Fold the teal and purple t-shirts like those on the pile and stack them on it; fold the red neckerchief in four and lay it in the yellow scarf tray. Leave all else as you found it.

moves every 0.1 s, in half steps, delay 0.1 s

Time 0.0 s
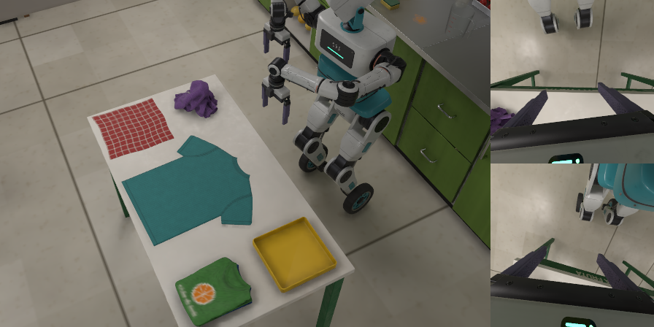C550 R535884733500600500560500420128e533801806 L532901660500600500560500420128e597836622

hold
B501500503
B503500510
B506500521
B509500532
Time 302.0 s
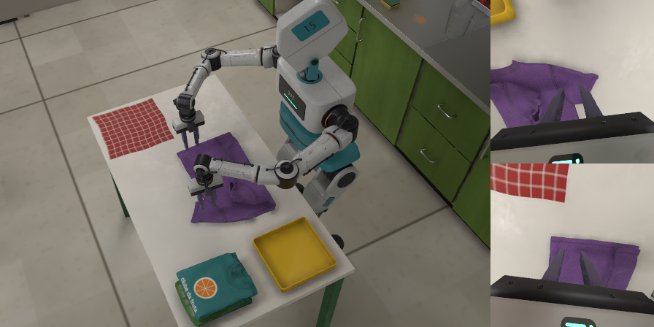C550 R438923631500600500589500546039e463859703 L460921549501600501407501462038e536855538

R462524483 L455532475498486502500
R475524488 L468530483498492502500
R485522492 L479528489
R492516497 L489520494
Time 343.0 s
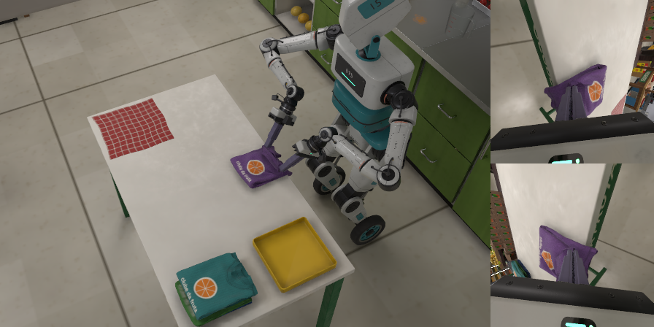C550 R523928635455574450568564535002e528873739 L538927602434574493431436466003e635879552

hold
R497500504503500496500 L500500500502500498500
R497500506503500492512 L500500502505500495511
R499500506503500492500 L500502502505500493500
R501502504505500493520 L502502502503500490519
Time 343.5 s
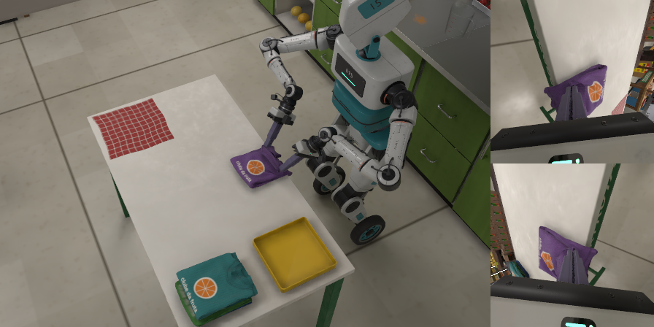C550 R523928636457576451570562535002e528872740 L538927602435576495430438464003e635879552

R506504503505500491500 L506504503503500490500
R508504503506500489504 L509504505506500489504
R511504506506500487500 L511506506508500487500
R515506508506500487504 L513506508506500489504
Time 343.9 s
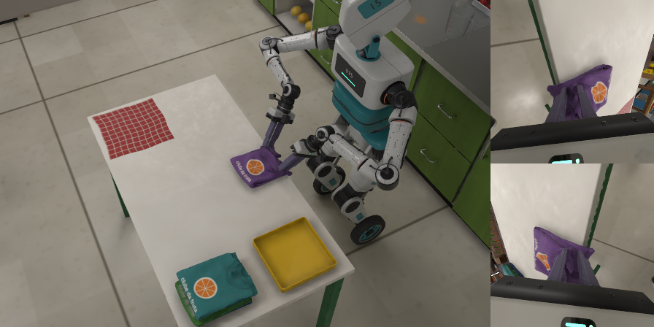C550 R524928636463581454574555538026e528871739 L540928603441581497426445462026e633878552

R521506511506500489500 L519506511506500489500
R524506514506500489500 L524506514506500489500
R530508514505500491500 L530508514505500491500
R534510517503500494500 L534510517503500494500
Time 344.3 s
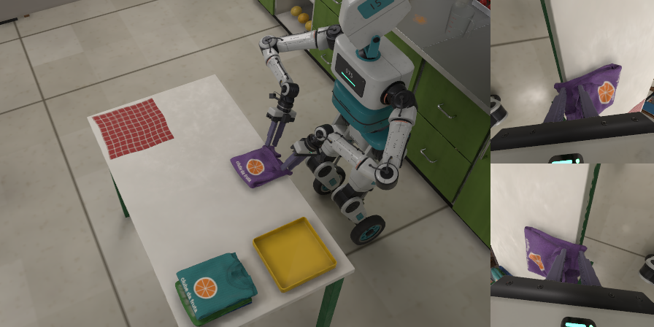C550 R528929639471586458579546540030e528870740 L544930605448586501421453460030e632877552

R538512519e501500504 L538512519
R538514519e501502508 L538514519500500500503
R538514519499500506500e505516507 L538514519497500504500
R539514522496500512508 L540514520495500509508
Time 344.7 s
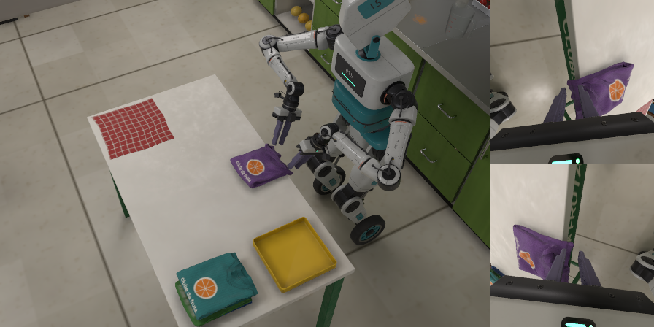C550 R536932643473587459580544540030e528871741 L552932609450587502420455459030e635878552

R539510522492500517500 L542512520492500517500
R540506520489500521516 L540508520489500523508
R536504517486500524500 L534502519486500524500
R528500514486500526500 L528498516486500524500
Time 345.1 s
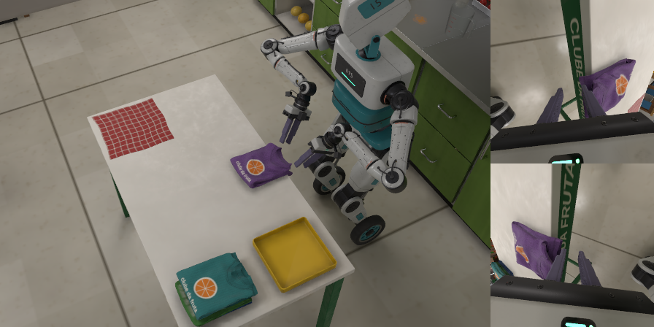C550 R545934647463581454574556538030e530878742 L561935614440580497426444463046e642883552

R515498508492500517500 L515498508492500517500e513516506
R504498501 L504498501
hold
hold
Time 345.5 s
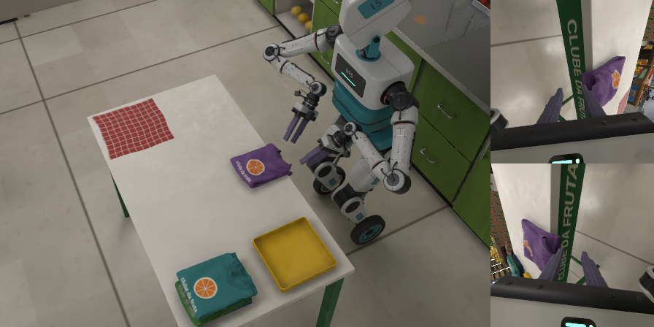C550 R549934649453572449566567533046e533883742 L564934616431572492434433466046e645887554

hold
hold
R495500493497500506508 L494502501497500506509
R490502488492498511526 L490504501496500512526
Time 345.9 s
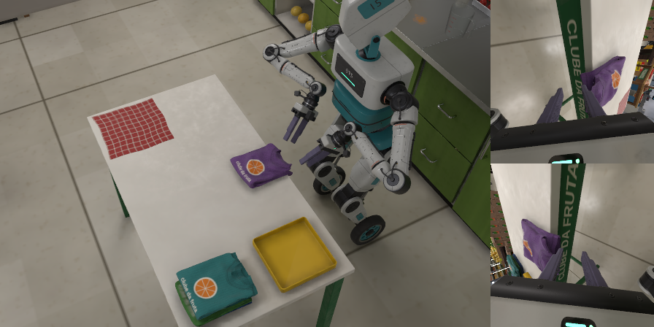C550 R549934649453572449566567533046e533883742 L564934616430571492434432467046e645887554

R480504483490498517500 L482504496493500519500
R473504480487498522538 L477504491488502525523
R469504479484500526500e506514497 L469504488486502526500
R466502481484500528509 L468502483486500528505
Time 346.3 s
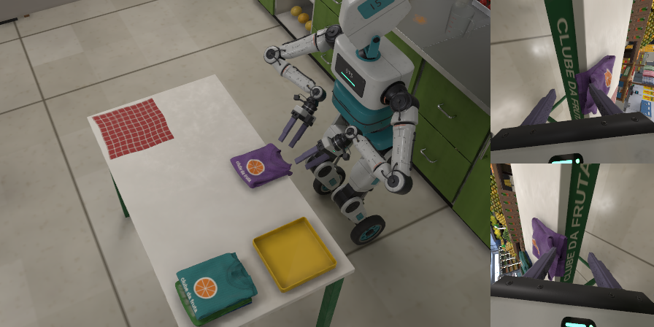C550 R544935645444560443555579528084e534886742 L560935615420559488445421472084e647890555

R468502483486500530500 L468502483486500530500
R472502486486500530500 L470502486484500530500
R474502486484500530500 L472502486484500530500
R474502486484500530503 L476502486486500530503
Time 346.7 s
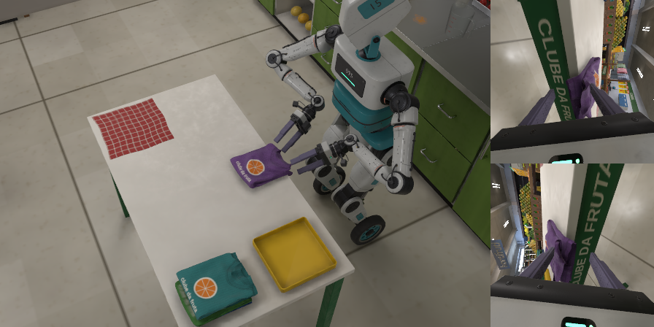C550 R537935641432538437535592518089e536890741 L553936611409538482465408482089e650895558

R476502486486500530500 L477502489486500530500e496516514
R477502489486500528500 L477500489484500528500
R479500491486500526500 L479500489484500528500
R483500492486498526500e509514481 L483500492486500524500
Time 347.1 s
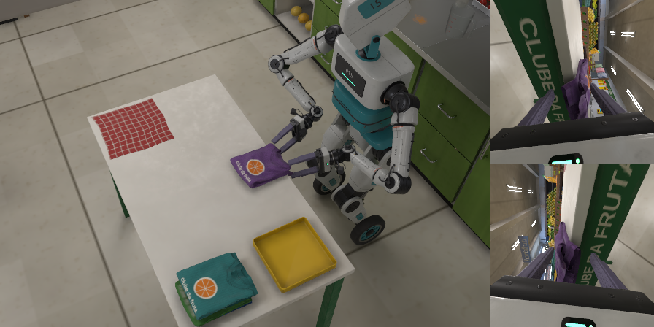C550 R531936639426515434514599507092e540895738 L547936608403515479486401493092e649899561

R487502494489500521500 L487500494491500519500
R493500495494500513500 L492500497494500513500
R496500497497500506500 L496502497
L498500498498500502500
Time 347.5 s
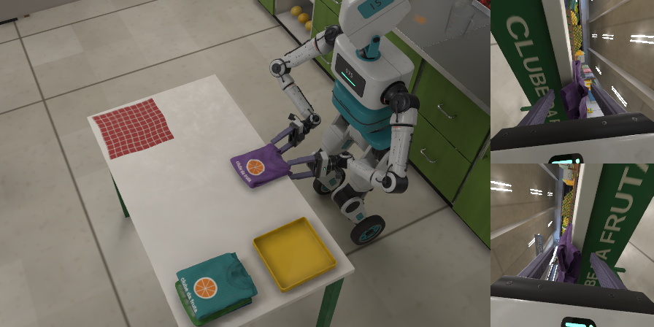C550 R529936637426500433500600500092e541898735 L545936607402500479500400500092e648902565

hold
L500500500500500500500
R500498500500500500494 L500500500500500500494
R500492500 L500492500
R500486498500500500486 L498484498500502500486
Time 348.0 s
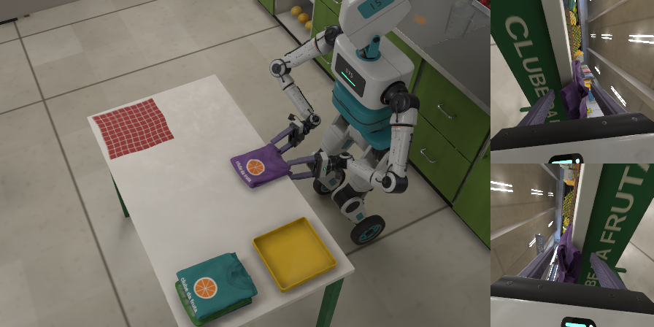C550 R529936637426500433500600500092e541898735 L545936607402500479500400500092e647903565

R498482498 L496480497
R498482500500500500486 L498482500500500500492
R498482500 L500482500
R500482500500500500492 L500482500500500500492
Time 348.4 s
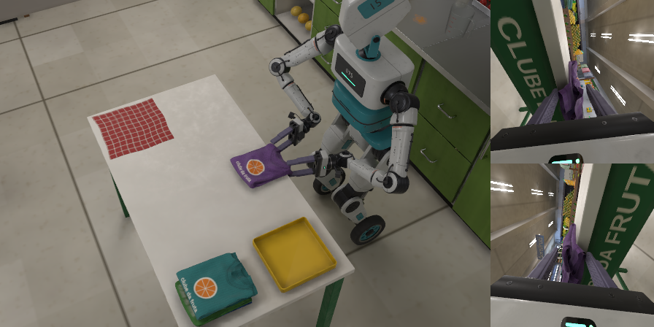C550 R529932637426500433500600500070e540897736 L544932607402500480500400500069e648901563

R500482500 L498482500
R500484500500500500495 L498482500502500500495
R498484500503500496500 L498484498503500496500
R498486500503500492500 L498486498503500492500
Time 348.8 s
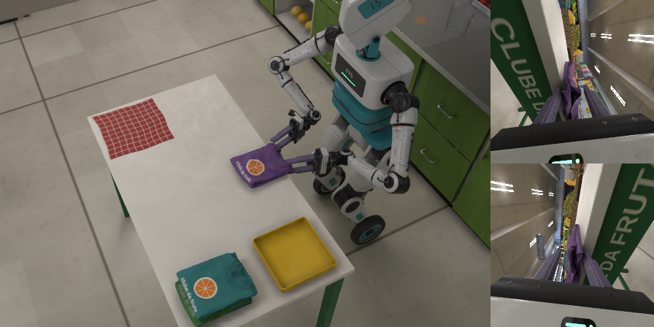C550 R529928637426500433500600500057e539895737 L544928607402500480500400500056e648900562

R496490497506500489500 L498490498506500489500
R496492497508500487500e488482502 L498494500508500487500
Re490486501 L498496500505500491500
hold
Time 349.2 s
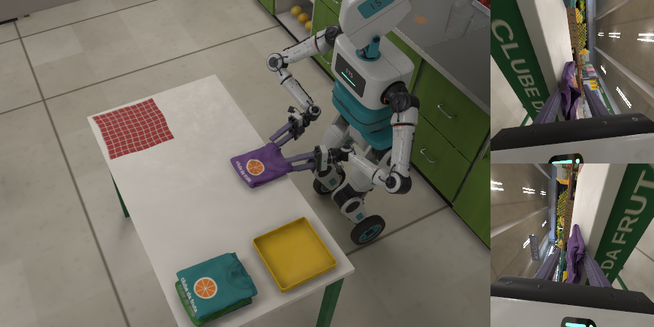C550 R528926637426509434508600504057e537892738 L544926607402509480492400495056e649897560

hold
L500500500
R500500500500500498500
R500500500501500496500 L500500500500500498500
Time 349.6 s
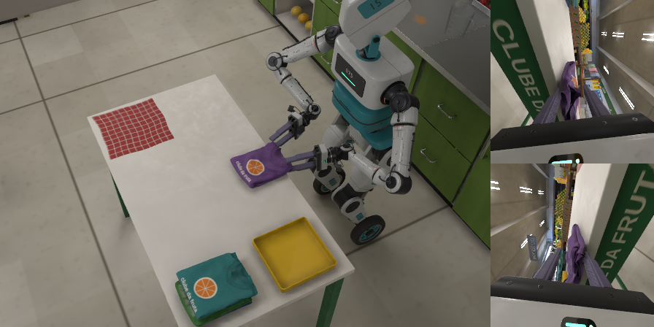C550 R528926637426510433509599505057e537891738 L544926606403510480490401495056e649897560

R496500499506500487500 L496500497506500489500
R492502497514500476500 L493500495511500477500
R492502497516500470500 L492502497514500470500e482470481
R493502495514500470497 L494502497516500470497e478468481
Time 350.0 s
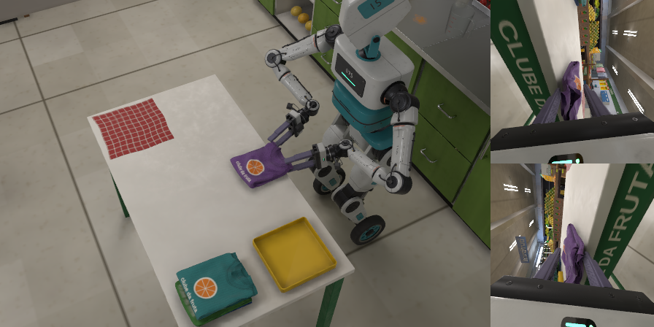C550 R527926636428524435522597511057e535889739 L543926606405523481479403489056e648895558

R492504497514500470500 L494504497516500470500
R494504497516500470491 L494504497514500470491
R496504497516500472500e482460496 L494506497514500470500
R498506498514500474492 L496506499514500474492
